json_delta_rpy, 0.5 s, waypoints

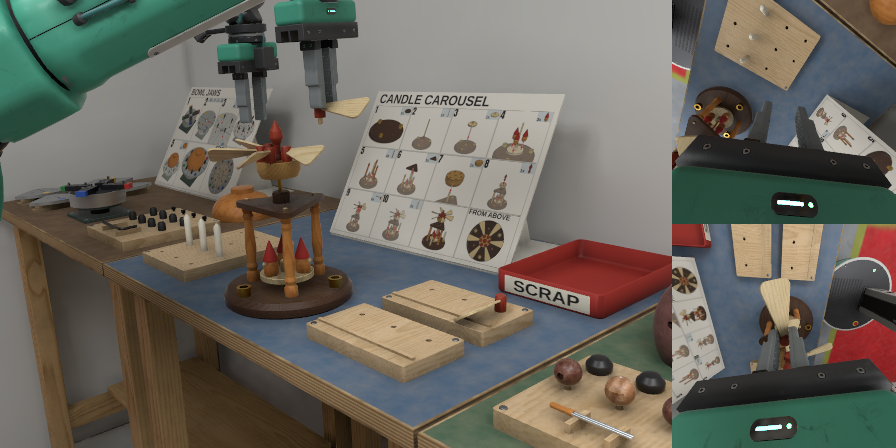R 558 -119 295, 1 -2 -100, -97 -23 0, 13. L 652 208 251, 0 0 -100, 94 35 0, 32. Base. Camera -12 -865 362, 59 77 -24, 78 -62 -6

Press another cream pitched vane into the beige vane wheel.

{"right": {"position": {"x": 11.6, "y": 85.1, "z": -3.4}, "rotation": {"roll": -0.3, "pitch": 0.2, "yaw": 44.9}, "grip": 0.00}, "left": {"position": {"x": 0.0, "y": 0.6, "z": 0.0}}}
